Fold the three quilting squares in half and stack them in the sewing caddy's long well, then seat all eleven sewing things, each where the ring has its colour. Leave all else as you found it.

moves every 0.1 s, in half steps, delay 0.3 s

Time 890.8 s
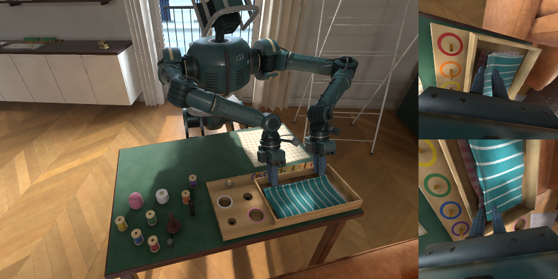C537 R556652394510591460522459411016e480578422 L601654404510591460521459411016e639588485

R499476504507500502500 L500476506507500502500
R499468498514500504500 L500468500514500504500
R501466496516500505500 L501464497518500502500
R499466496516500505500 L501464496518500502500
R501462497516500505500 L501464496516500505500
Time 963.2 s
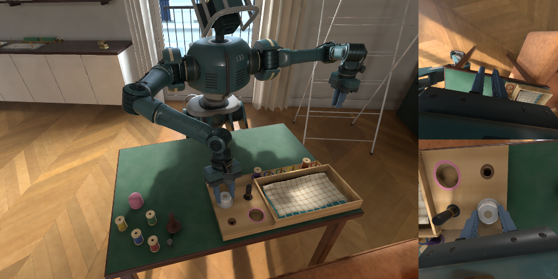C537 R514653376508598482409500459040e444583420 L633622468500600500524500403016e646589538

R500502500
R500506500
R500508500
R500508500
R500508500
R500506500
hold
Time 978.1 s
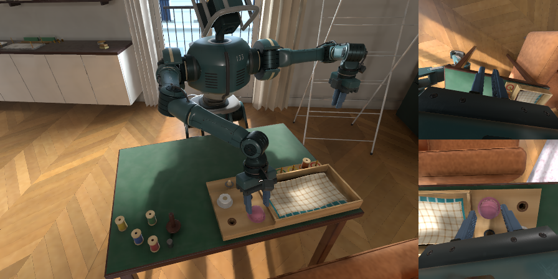C537 R538645363510597478410500457052e472584419 L633622468500600500524500403016e646588539

R453482499500508500500
R430492498500512500500
R415496499500514500500
R409498499500514500500
R411498498500514500500e425486509
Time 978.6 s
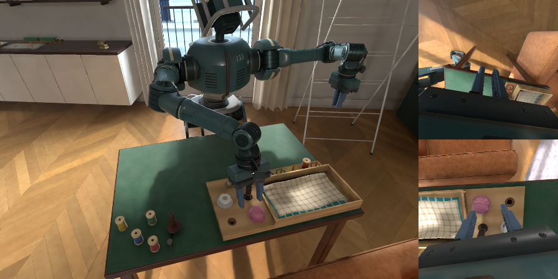C537 R525640363509597476407500464052e461580419 L633622468500600500524500403016e646588539

R413500500500514500500e429484514
R413500500500514500500e431492515
R411498500500514500500
R411498500500514500500
R411498498501514502500
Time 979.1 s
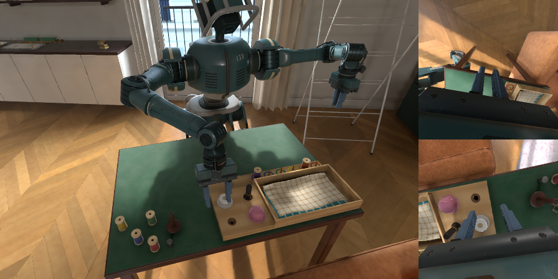C537 R503640363506597475403500476052e440577421 L633622468500600500524500403016e646588539

R411498498501514502500
R413498500500514500500
R413498500500514500500
R411498500500514500500
R413500500498516501500
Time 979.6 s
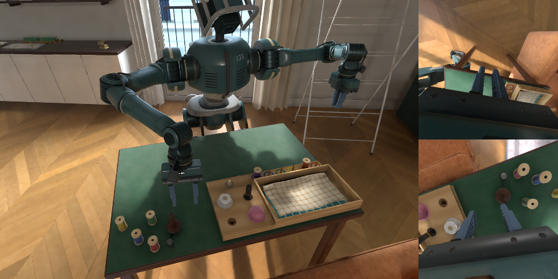C537 R476639363503597474400500491052e423577428 L633622468500600500524500403016e646588539

R420504500498514501500e461500528
R434510499500512500500
R461516498
R483524499
R494528502
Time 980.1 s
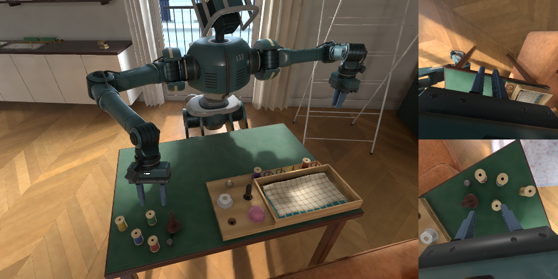C537 R456640362500596473400500502052e411578436 L633622468500600500524500403016e646589539

R500524500
R500516500
R500510500
hold
hold
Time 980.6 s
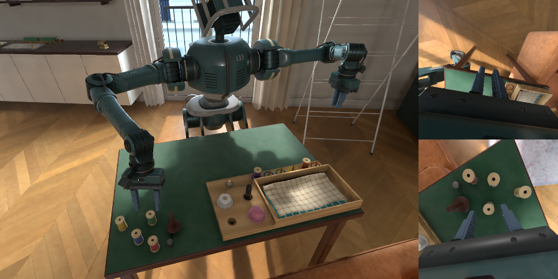C537 R454646362500596473400500503052e410581436 L633622468500600500524500403016e646589539

hold
R502504499500500500497
R502512499
R502518499500500500497
R501522497
R499524498500500500497
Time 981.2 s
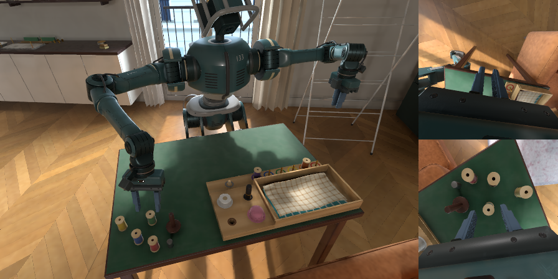C537 R454648362499596473400500503049e410581436 L633622468500600500524500403016e646589539

R500522500
R500518500500500500497
R500516500
R498512501
R500508500
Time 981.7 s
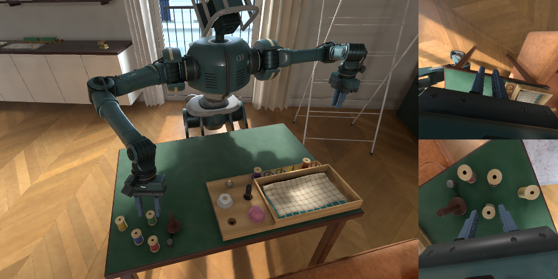C537 R454653362500596473400500503040e411583435 L633622468500600500524500403016e646589539

R500504500
hold
R500500500500500500497
R500500500500500500497
hold
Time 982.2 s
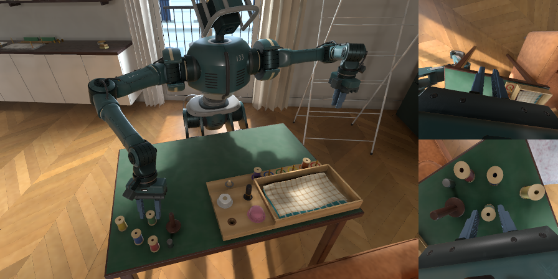C537 R454656362499596474400500503040e411584435 L633622468500600500524500403016e646589539

hold
hold
R500500500500500500497
hold
R500500500500500500497
hold
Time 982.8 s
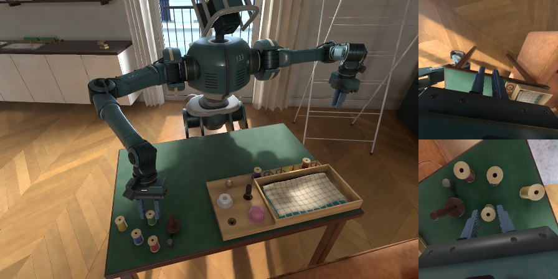C537 R454656362499596474400500503034e411584435 L633622468500600500524500403016e646589539

R500500500500500500497
hold
R500500500500500500497
hold
R500500500500500500497
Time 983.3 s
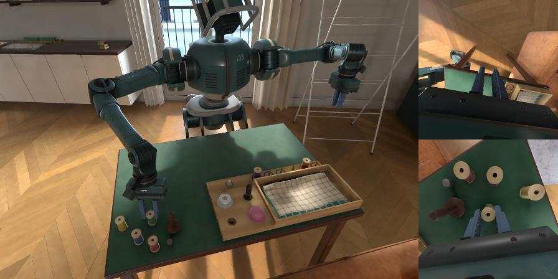C537 R454656362499596474400500503028e411584435 L633622468500600500524500403016e646589539

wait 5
R500488500
R500476500
R500460500
R500452500
R500448500
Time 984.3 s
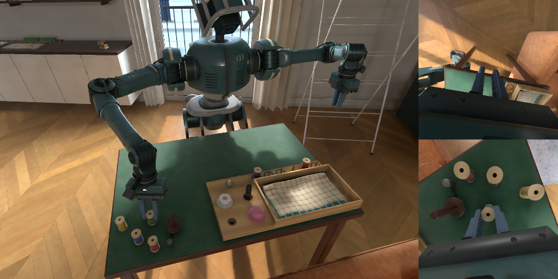C537 R454653362499596474400500503025e411583435 L633622468500600500524500403016e646589539

R503448501
R513454508500496500500e499476504
R528466520500492500500
R550480536500486500500
R568492551500480500500
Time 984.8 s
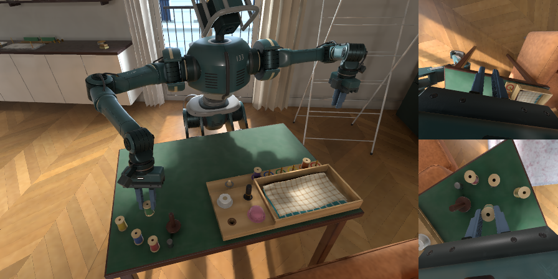C537 R455641362500596473400500503025e410578436 L633622468500600500524500403016e646589539

R574496557500478500500
R574496557500478500500
R576496557502478499500
R576496557502478499500e521486487
R574498557500478500500e525484485
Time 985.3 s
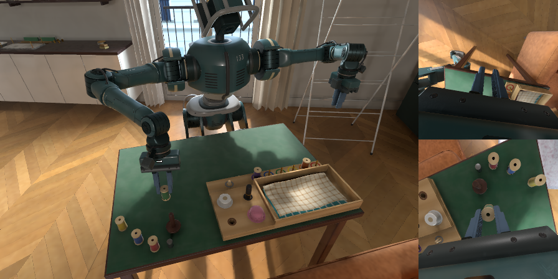C537 R471637375503596473401500486025e411576436 L633622468500600500524500403016e646589539

R576496557499478498500
R578498550501478497500
R582500542502478499500
R585502533500480500500
R586502524500480500500
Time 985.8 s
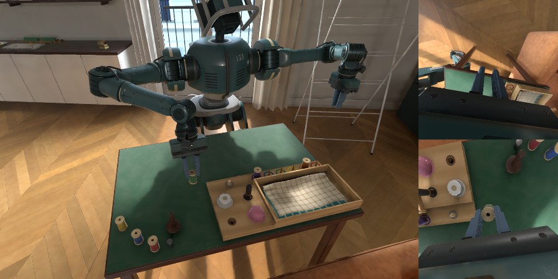C537 R494636392510596475407500464025e418573431 L633622468500600500524500403016e646589539

R587502521502480499500e571492472
R587502521502482499500e572492476
R587500521499482498500e571496480
R588502523499480498500
R588502523500480500500
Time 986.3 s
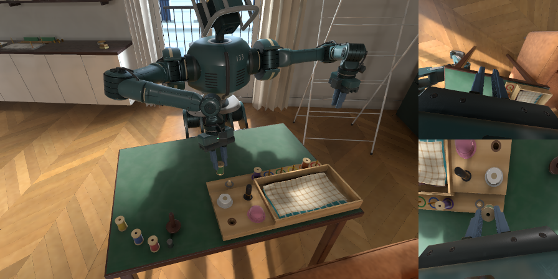C537 R515636398513597478414500448025e437572423 L633622468500600500524500403016e646588539

R585502522500482500500
R585502522499482498500
R585500522499480498500
R585502522500480500500
R588502523500482500500
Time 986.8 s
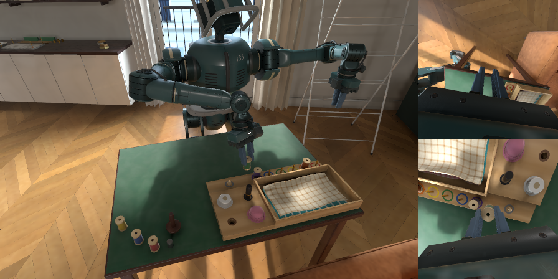C537 R539637405517597481425500434025e458573420 L633622468500600500524500403016e646589539

R585502522499482498500
R579504520499482498500
R558512514499486498500
R532518508
R514522504500498500500
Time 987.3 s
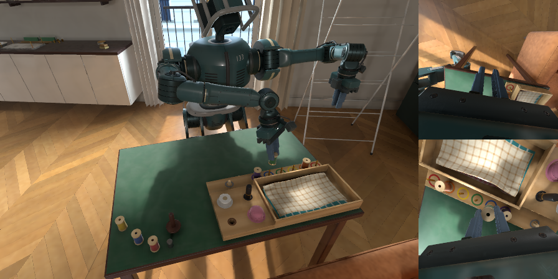C537 R563638411521597484439500421025e479576422 L633622468500600500524500403016e646589539

R504522501
R500518500
R498512501
R498508501
hold
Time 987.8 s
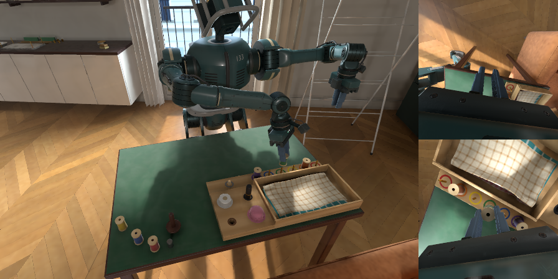C537 R570643412522597485443500418025e484580423 L633622468500600500524500403016e646589539

R500500500
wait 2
R500502500
R502504499
R503508501
R501510502
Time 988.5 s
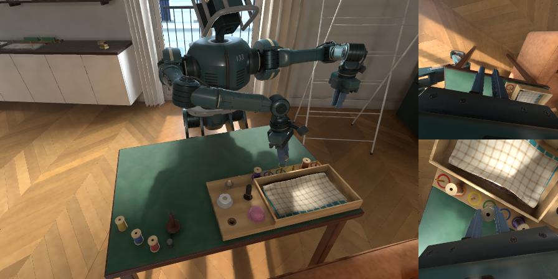C537 R570644413522596485443500418025e483580423 L633622468500600500524500403016e646589539

R500510500
R500508500
R500508500
R500508500
R500506500
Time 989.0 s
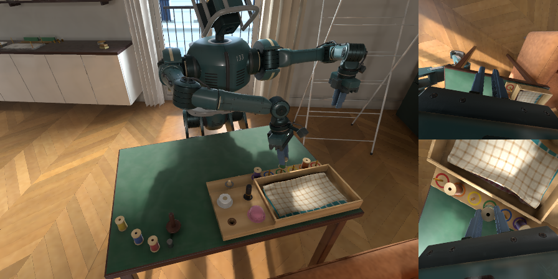C537 R570646413522596485443500418025e484581423 L633622468500600500524500403016e646589539

R500504500
hold
hold
hold
R500504500
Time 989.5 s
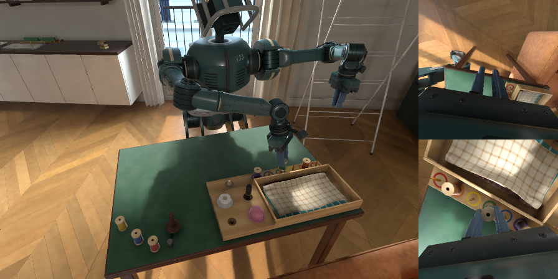C537 R570648413522596485443500418025e484582423 L633622468500600500524500403016e646589539

R500508500
R500514500e503498501
R500516500e503498501
R500516500e500506500
R500516500
R500512500
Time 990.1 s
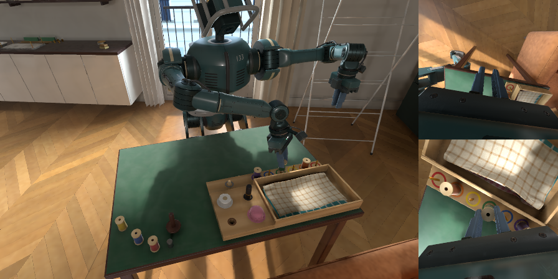C537 R570650413522596485443500418025e485582423 L633622468500600500524500403016e646588539

R500506500
hold
hold
R500500500
hold
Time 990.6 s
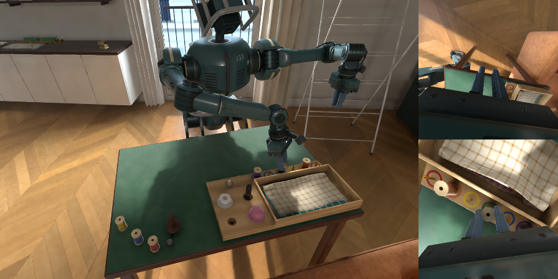C537 R570653413522596485442500418025e485584423 L633622468500600500524500403016e646589539

R500500500500500500509
hold
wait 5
R500492500
R500484500
R500474500
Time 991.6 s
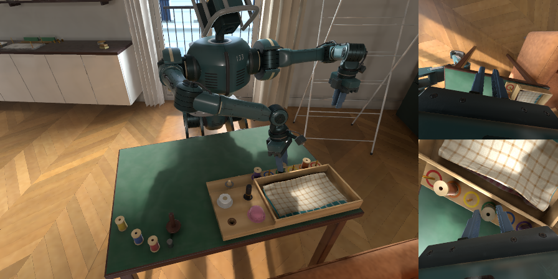C537 R570653413522596485442500418034e485584423 L633622468500600500524500403016e646589539

R500468500
R499464498
R497466497
R490470495500502500500
R478476493500504500500
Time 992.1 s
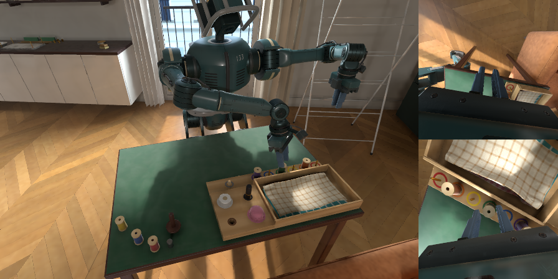C537 R570645412522596485442500418034e484580423 L633622468500600500524500403016e646589539

R454484482500512500500
R431492471500518500500
R418498464498520501500
R417500467498520501500
R414500466500520500500
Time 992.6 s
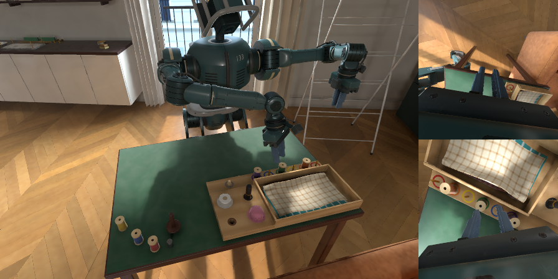C537 R560640408521596483436500423034e474576421 L633622468500600500524500403016e646589539

R414502466500520500500
R414502466500520500500
R417500467500520500500
R417500467500520500500e434492510
R414500466501520502500
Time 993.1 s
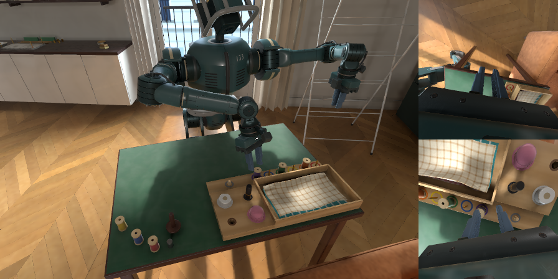C537 R534640398517596478421500438034e453575419 L633622468500600500524500403016e646589539

R414500466501520502500
R417502467498520501500
R415500467498520501500
R417498467500520500500
R416500465500520500500
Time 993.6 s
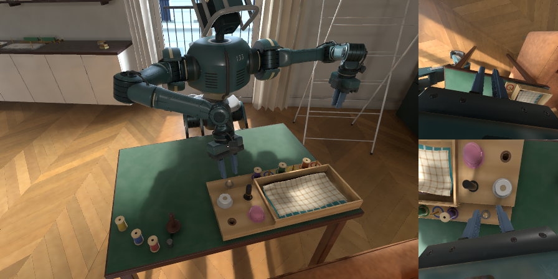C537 R513641390513596475412500453034e435575423 L633622468500600500524500403016e646588539

R414502466500520500500e448498526
R414500466499520503500
R416498465499520503500
R415500467500520500500
R415502467500520500500
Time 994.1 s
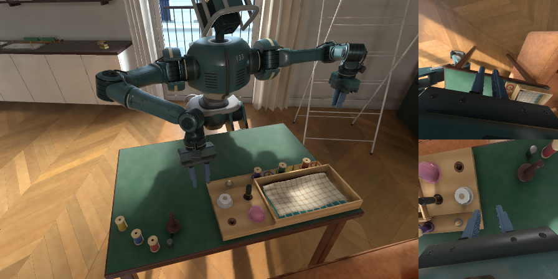C537 R487640379507596472404499473034e420575430 L633622468500600500524500403016e646588539

R415500467500520500500
R414500466498520501500
R415500467498520501500
R415500467500520500500e479504518
R415500467500520500500e482498517
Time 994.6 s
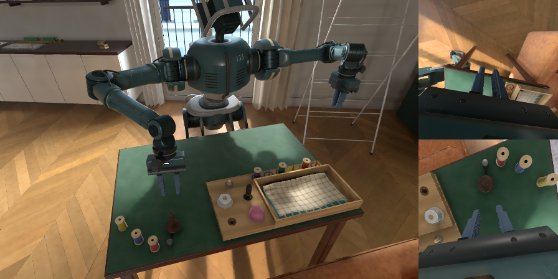C537 R464640370502596471400500492034e410578437 L633622468500600500524500403016e646588539

R414500466499520503500
R417500467499520503500
R420502470500518500500
R433508476500516500500
R454516482498512501500
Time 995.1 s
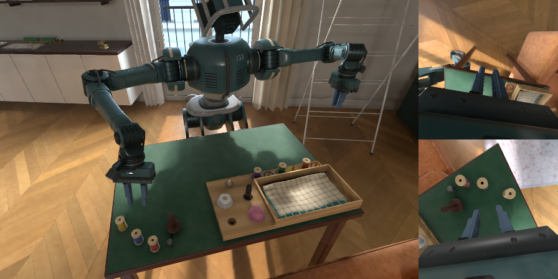C537 R443640361497596471400500509034e405579441 L633622468500600500524500403016e646588539

R475522489
R492522496
R498520501
R501514502
R502506499
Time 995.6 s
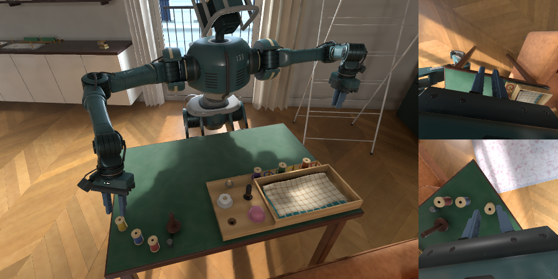C537 R432645357495595471402500518034e404582441 L633622468500600500524500403016e646588539

R502502499
hold
hold
R500504500500500500504
R500512500
R498518501
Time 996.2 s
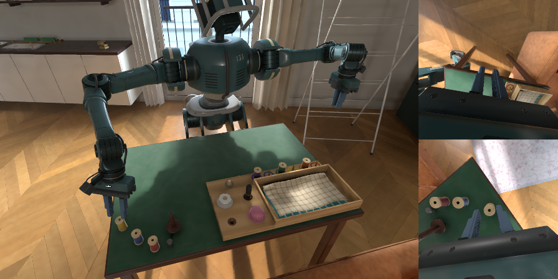C537 R432647357495595471402500518034e404582441 L633622468500600500524500403016e646588539

R498522501
R499522498
R500520500
R500520500
R500516500
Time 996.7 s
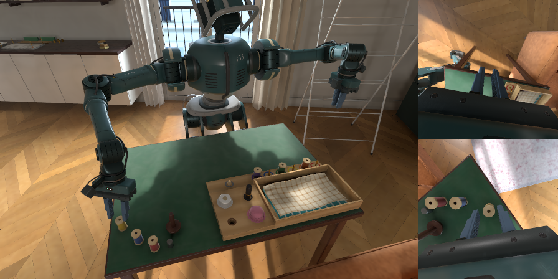C537 R432651357495595471402500518038e405584440 L633622468500600500524500403016e646588539

R500512500
R500508500
R500504500
hold
hold
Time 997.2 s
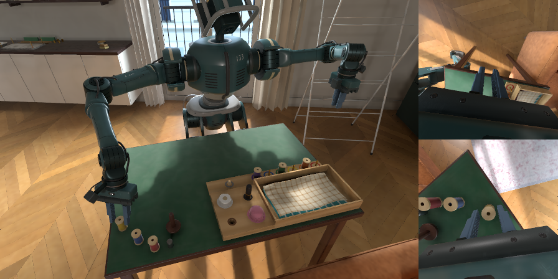C537 R432655357495595471402500518038e405585440 L633622468500600500524500403016e646588539

R500500500500500500497
hold
hold
R500500500500500500497
hold
R500500500500500500497
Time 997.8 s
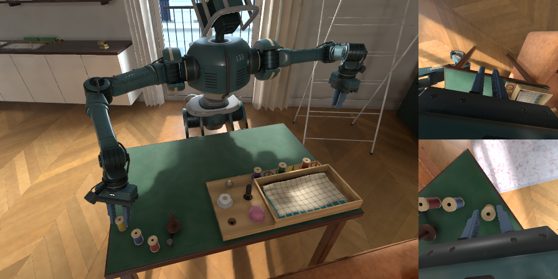C537 R432656357495595471402500518035e405585440 L633622468500600500524500403016e646588539

hold
R500500500500500500497
hold
R500500500500500500497
hold
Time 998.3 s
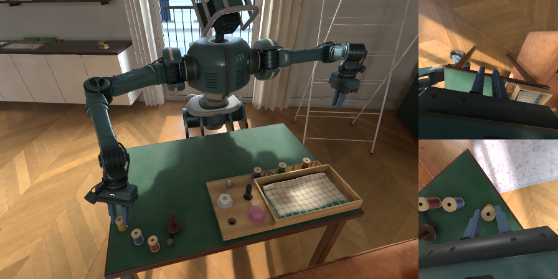C537 R432656357495595471402500518026e405585440 L633622468500600500524500403016e646588539

hold
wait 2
R500490500
R500476500
R500462500
R500452500
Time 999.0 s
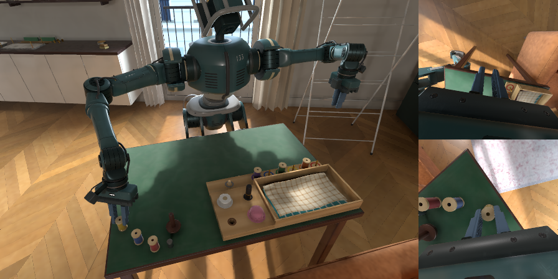C537 R432654357495595471402500518025e405585440 L633622468500600500524500403016e646588539

R500448500e499480503
R502448499e501476502
R512456504502498499500
R523464513502494499500
R547478526500488500500
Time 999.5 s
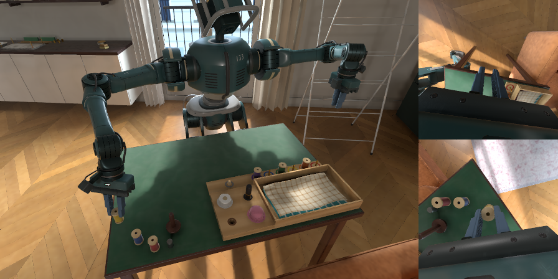C537 R432642357495595471402500518025e404581441 L633622468500600500524500403016e646588539

R568490538500484500500
R578498543500480500500
R581498545500478500500
R581498545500480500500
R581498545499480498500e510488492
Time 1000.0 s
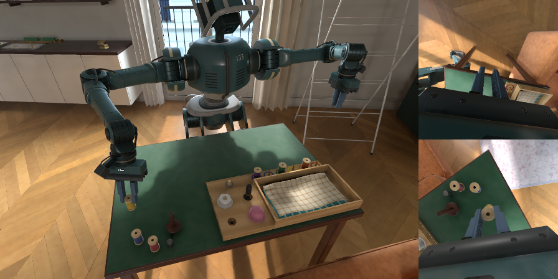C537 R446637365498596471400500505025e403579442 L633622468500600500524500403016e646588539

R579498545501480497500
R581496545502478499500
R579498545500478500500
R581498545500480500500
R581498545502480499500
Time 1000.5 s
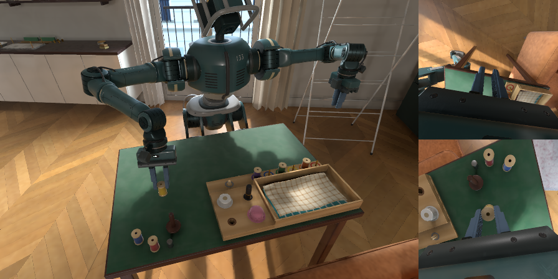C537 R468636378504596471401500485025e407576440 L633622468500600500524500403016e646588539

R581498546502478499500e534486476
R581498545499480498500e537482477
R581498540499480498500
R582500531502482499500
R584502524502482499500
